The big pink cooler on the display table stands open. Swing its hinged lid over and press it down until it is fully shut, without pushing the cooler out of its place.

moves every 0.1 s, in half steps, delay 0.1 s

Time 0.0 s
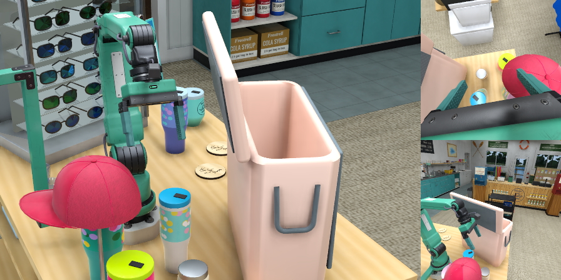C526 R472666584516587453414490451110

hold
R502492504496494502500
R503478509489484505500
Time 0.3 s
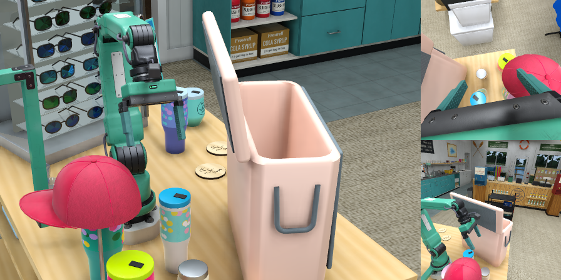C526 R472666584516587453414489450110

R510456521477468509500
R514430533465452515500
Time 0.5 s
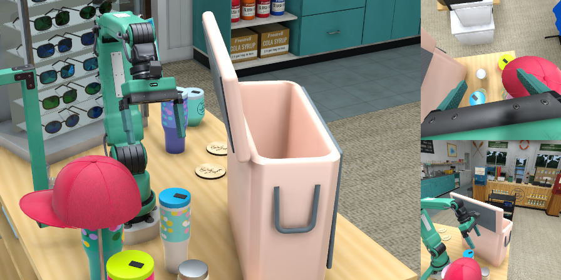C526 R473663585518585450418485445110

R518412544457438521500
R520402552454430529500
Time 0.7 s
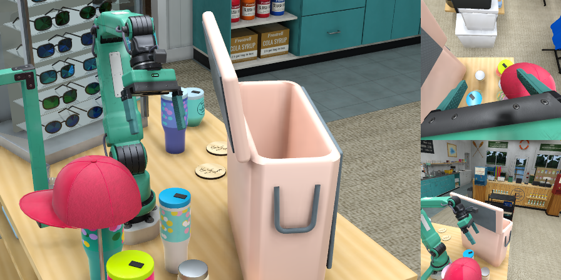C526 R474656588522580444428474435110

R522400556454426532500
R526400558456426536500
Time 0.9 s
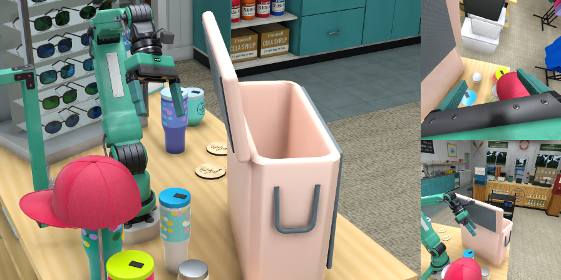C526 R476648593527574439445460427110

R529404561457424538500
R532408563459422540500
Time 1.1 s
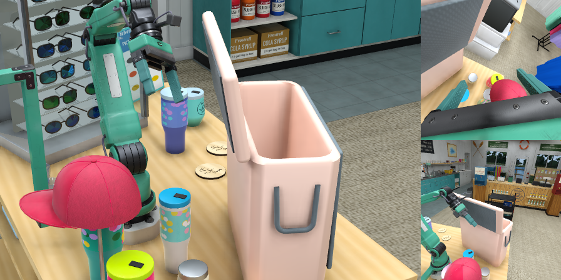C526 R478640597533570436466446423110

R537416564459420542500
R540424566462420542500
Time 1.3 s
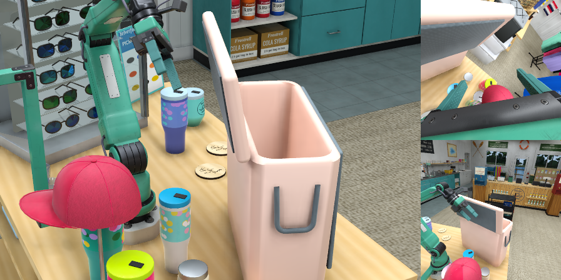C526 R480633602539567436490434425110

R547438566465418541500
R553454568466418540500
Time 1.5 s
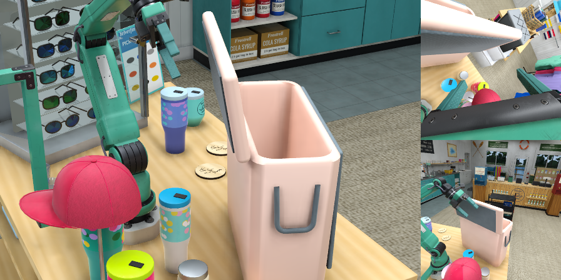C526 R484628608545565439514427433110

R552472559473428532500
R544486549481444524500
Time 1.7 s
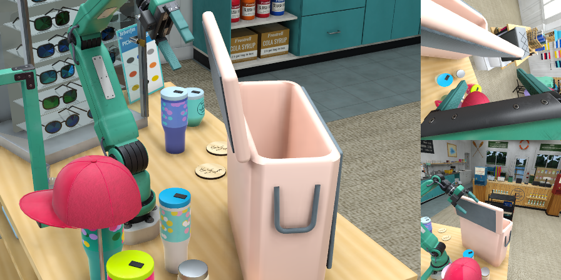C526 R488625613551565444536425445110

R531494533490464515500
R518498520495480507500
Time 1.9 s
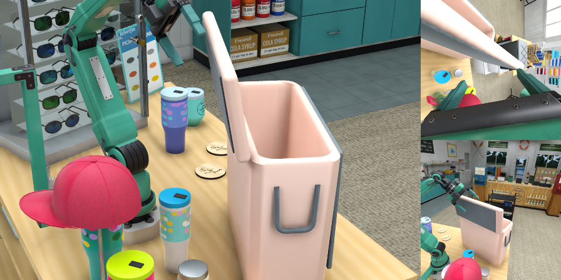C526 R491624616554566448546425453110

R509500508
hold
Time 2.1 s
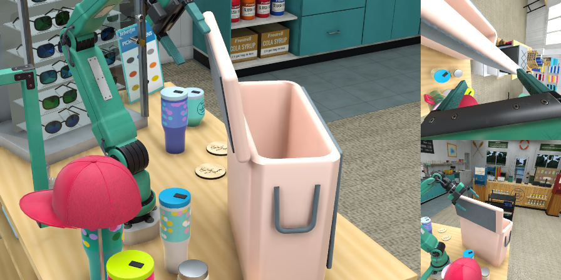C526 R492624617555566449549425455110

hold
hold
R510504507499494502500
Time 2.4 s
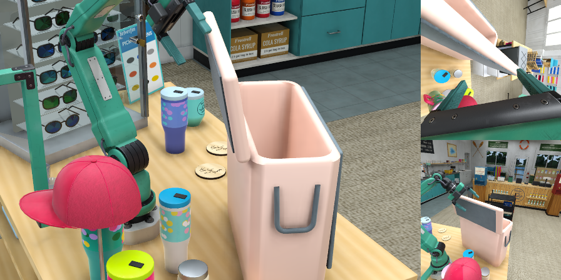C526 R492624617556566449549425455110

R524510514499486504500
R544520528500474507500
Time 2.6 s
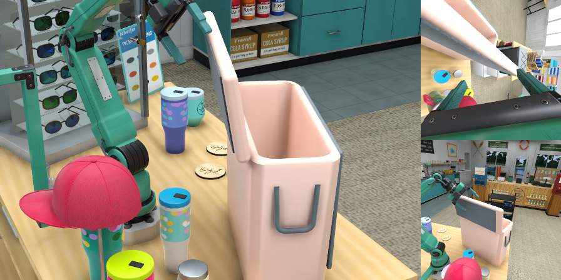C526 R493624618557566451550425457110

R561526539502466511500
R571534546506462516500
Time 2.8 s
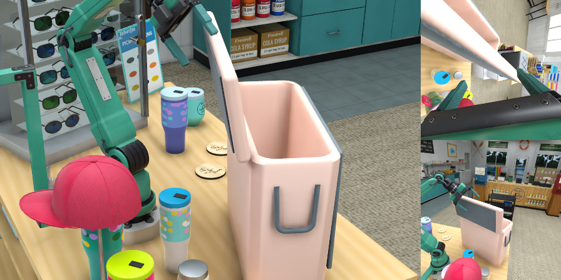C526 R497626620559568456556427461110

R575536546508462520500
R581532545511464522500
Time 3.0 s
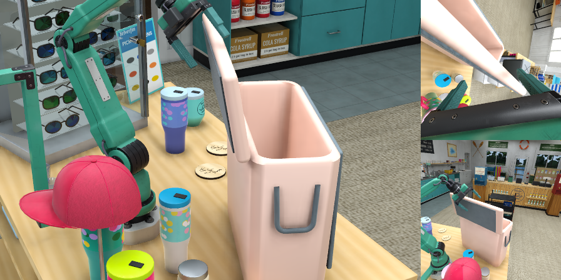C526 R503629624559572464564431466110

R586526544510466524500
R592524543510464528500
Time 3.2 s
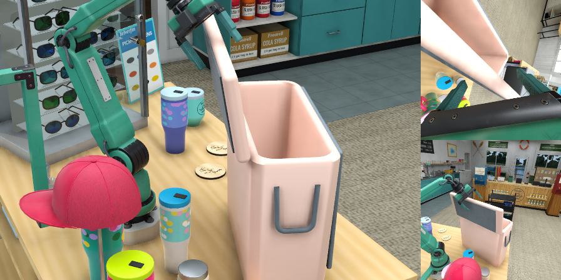C526 R510632627558577472571436471110

R594526543508464534500
R597530542508462542500
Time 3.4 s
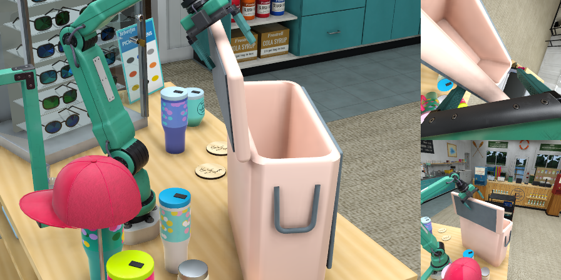C526 R517633630553582479579443477110

R594534540509464547500
R589536539508464552500
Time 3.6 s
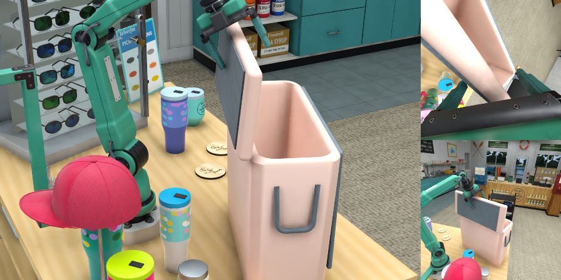C526 R525636633543589486588455485110

R585542539509466554500
R580546535511470556500
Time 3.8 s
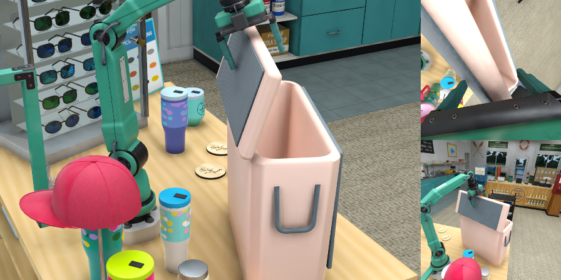C526 R531639636530595492595469493110

R576550535511474556500
R570554533512478554500
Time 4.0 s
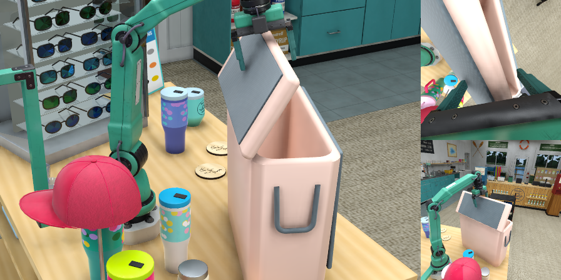C526 R538642639515599497599485500110

R562556530509482550500
R554556527508486544500
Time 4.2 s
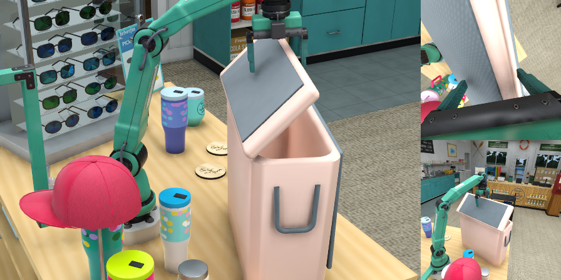C526 R543647641500600500600500505110

R545552523507492536500
R537544520503496524500
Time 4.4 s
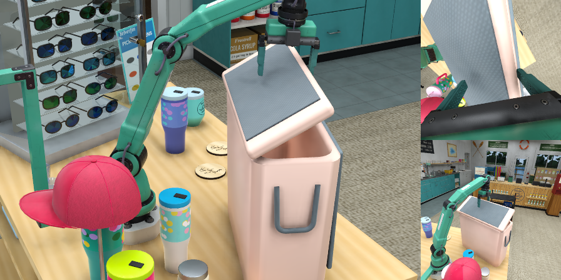C526 R547651643489599502599511508110

R529534517500498510500
R525520517498496499500
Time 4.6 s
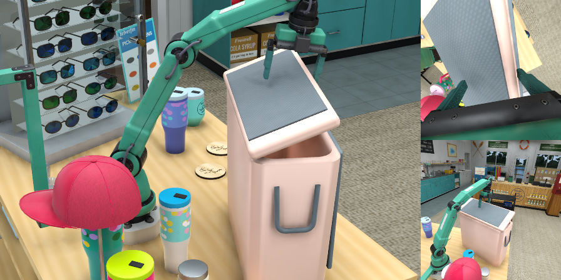C526 R550655645484599502598516509110

R521510515498496492500
R506508509498498492500
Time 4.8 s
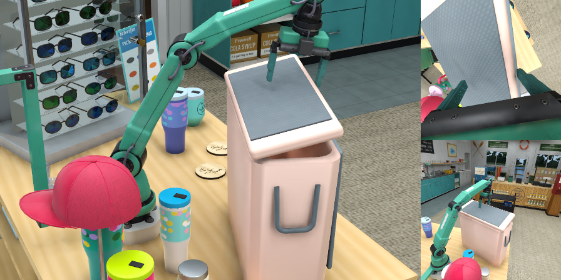C526 R551656646486599502598514510110

R485512504
R468516500499502497500
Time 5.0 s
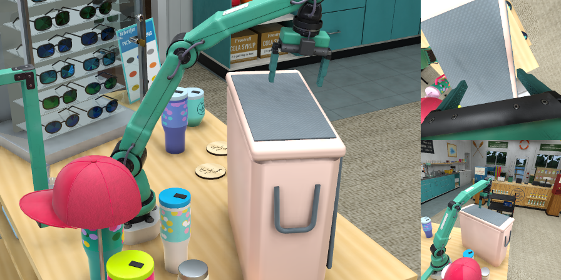C526 R551656647488599501599512510110

R461522497500504500500
R466528496
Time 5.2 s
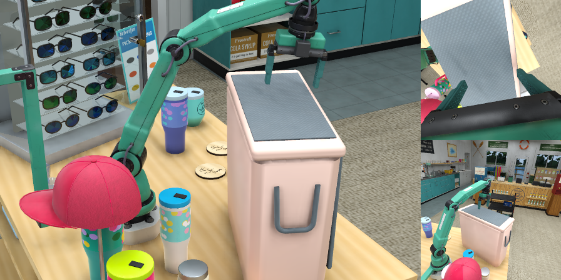C526 R548658647488599501599512509110

R475534498
R488532499
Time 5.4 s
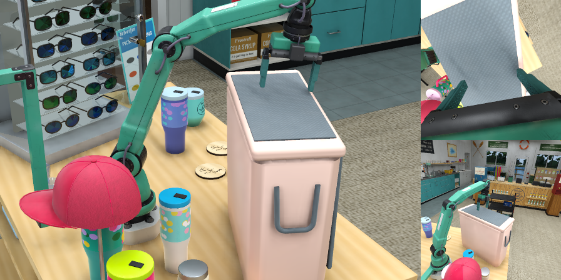C526 R546661647488599501599512509110

R496526499
R497520501
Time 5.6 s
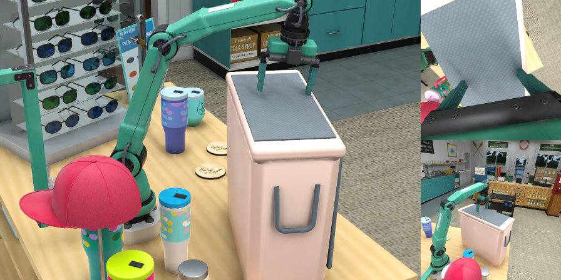C526 R545662647490599501599510509110

hold
hold
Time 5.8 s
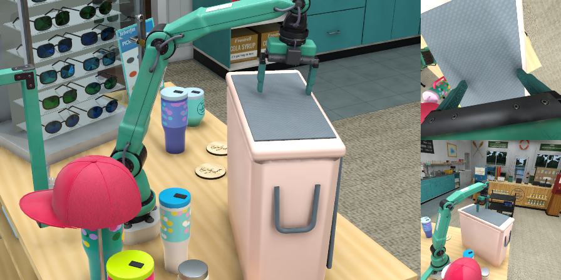C526 R545662647491600501599509509110

hold
R497496501501502506500
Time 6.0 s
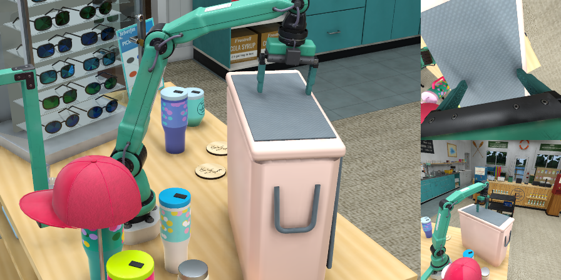C526 R545662646492600501599508509110

R497472501500502500500
R492442502498502482500
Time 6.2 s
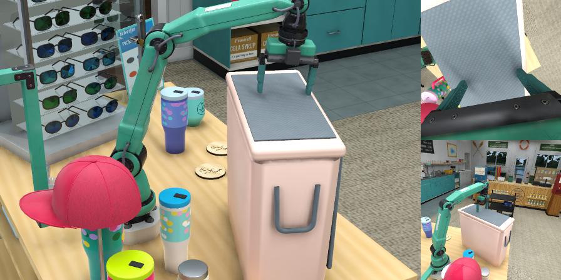C526 R545661646491600501599509509110

R488418504495502461500
R482412505493500442500
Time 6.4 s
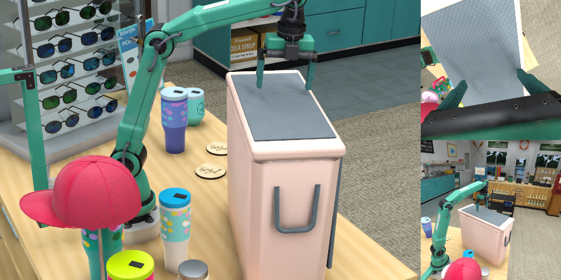C526 R545655647500600500600500508110

R476420503492500434500
R472428502491500428500
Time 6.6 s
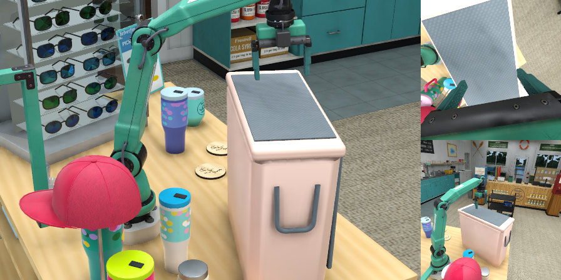C526 R543648647517598498598483508110

R466434504492500427500
R462436503492500427500
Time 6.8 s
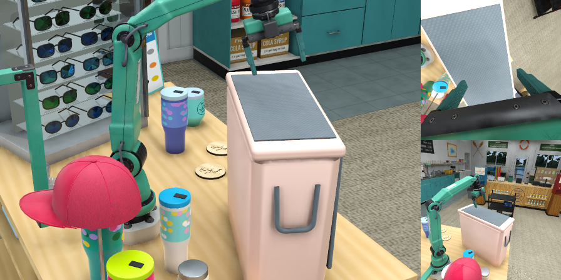C526 R540643647537593496593464509110

R461440505491500431500
R464450502493500442500
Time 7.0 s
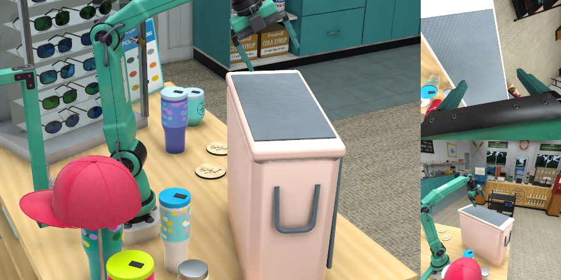C526 R537638648555583493584446510110

R472462502496500456500
R482478502496500473500
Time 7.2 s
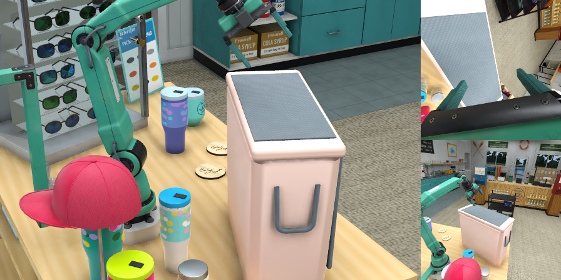C526 R535635648566575492575435511110

hold
hold
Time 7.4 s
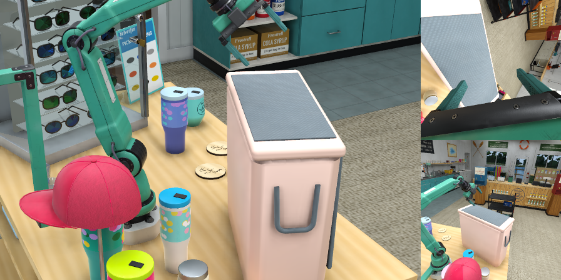C526 R534633648570571492571431512110

R500498500
hold
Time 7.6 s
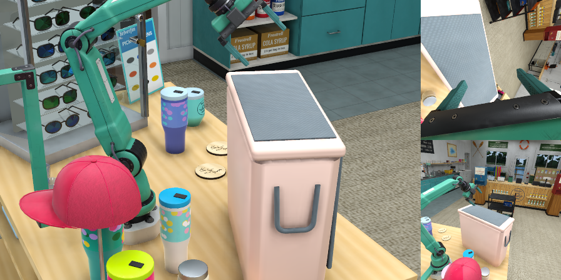C526 R534633648570571492571431512110

hold
hold
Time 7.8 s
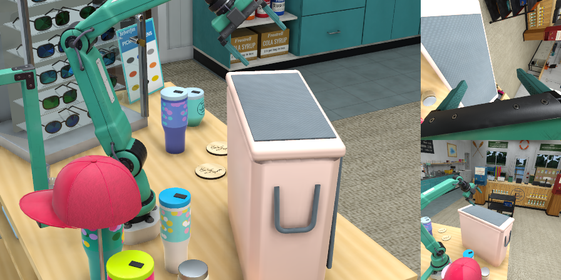C526 R534633648570571492571431512110

hold
hold
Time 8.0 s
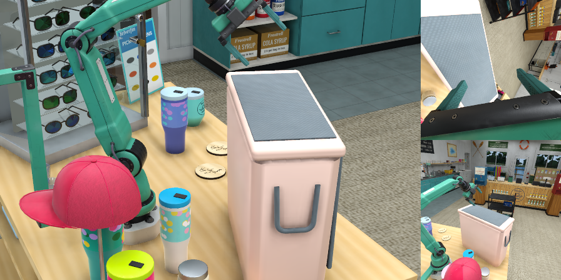C526 R534633648570571492571431512110

hold
hold
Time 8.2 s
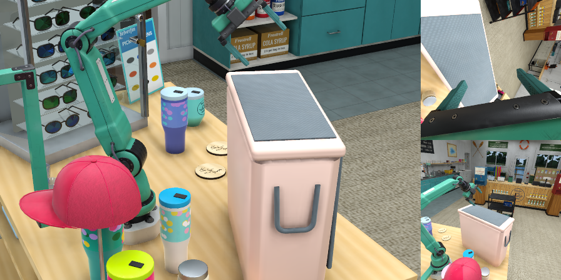C526 R534633648570571492571431512110

done
